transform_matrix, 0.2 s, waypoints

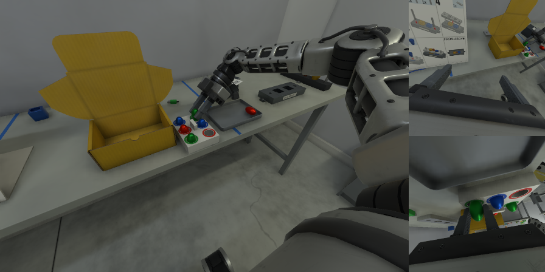R 515 -218 50, -1 70 -71, -100 -1 0, 28. L 284 335 218, 72 -38 -58, -45 -89 2, 110. Base. Head -28 42. Camera 114 -39 336, 66 -35 -67, -47 -88 0
right matrix: 0.007 -1.000 -0.012 0.515 -0.710 -0.014 0.704 -0.218 -0.705 0.004 -0.710 0.050; gripper: 0.028
left matrix: 0.525 -0.451 0.722 0.284 -0.245 -0.892 -0.379 0.335 0.815 0.022 -0.579 0.218; gripper: 0.110
base: 0.000 0.000 0.000
head: -0.489 0.732

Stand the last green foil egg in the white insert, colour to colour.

right matrix: 0.010 -1.000 -0.011 0.515 -0.710 -0.015 0.704 -0.218 -0.704 0.001 -0.710 0.045; gripper: 0.043
left matrix: 0.525 -0.451 0.722 0.284 -0.245 -0.892 -0.379 0.335 0.815 0.022 -0.578 0.218
